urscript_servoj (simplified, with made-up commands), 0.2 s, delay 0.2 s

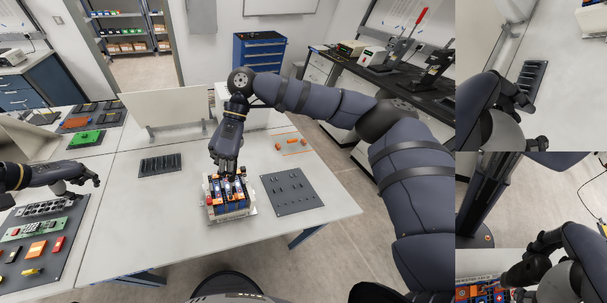R joints 90 24 -84 93 127 -92 -83, 408 -29 304, 1 0 -100, -91 42 -1, 34, tips 15 23 125, 24 71 125, 6 71 126, -10 40 66, -21 39 60. L joints 110 105 -112 122 97 -55 -21, 390 401 243, 0 0 -100, -82 57 0, 19, tips 15 -23 125, 16 -70 125, 6 -43 74, -10 -40 66, -21 -39 59. Torso joints 866. Base. Camera 129 -4 676, 67 -4 -74, -5 -100 0
right: servoj([1.5726, 0.4182, -1.4725, 1.6259, 2.2147, -1.6036, -1.4539])
right: rq_move(166)
right: set_thumb([0.015, 0.023, 0.125])
right: set_index([0.024, 0.071, 0.125])
right: set_middle([0.006, 0.071, 0.126])
right: set_ring([-0.010, 0.040, 0.066])
right: set_little([-0.021, 0.039, 0.060])
left: servoj([1.9247, 1.8272, -1.9567, 2.1226, 1.6911, -0.9654, -0.3680])
left: rq_move(205)
left: set_thumb([0.015, -0.023, 0.125])
left: set_index([0.016, -0.070, 0.125])
left: set_middle([0.006, -0.043, 0.074])
left: set_ring([-0.010, -0.040, 0.066])
left: set_little([-0.021, -0.039, 0.059])
set_torso([0.866])
set_base([0.000, 0.000, 0.0000])

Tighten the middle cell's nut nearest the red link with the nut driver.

right: rq_move(220)
right: set_thumb([0.015, 0.030, 0.125])
right: set_index([0.023, 0.068, 0.126])
right: set_middle([0.006, 0.066, 0.125])
right: set_ring([-0.010, 0.040, 0.065])
left: rq_move(206)
left: set_thumb([0.016, -0.023, 0.125])
left: set_index([0.015, -0.070, 0.125])
left: set_middle([0.006, -0.044, 0.074])
set_base([0.000, 0.000, 0.0001])
